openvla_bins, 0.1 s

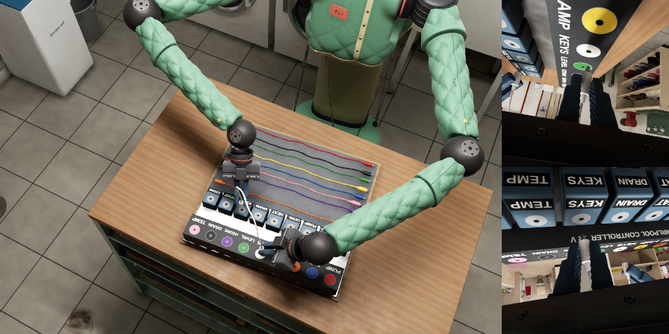R -30 103 1602, -1 97 25, 100 2 -2, 12. L 39 239 1505, -65 13 75, -37 81 -46, 12. Base. Camera 1541, -1 -50 -86

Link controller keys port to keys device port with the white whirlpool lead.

128 129 129 128 128 128 1 127 128 130 128 128 128 0 128 128 128
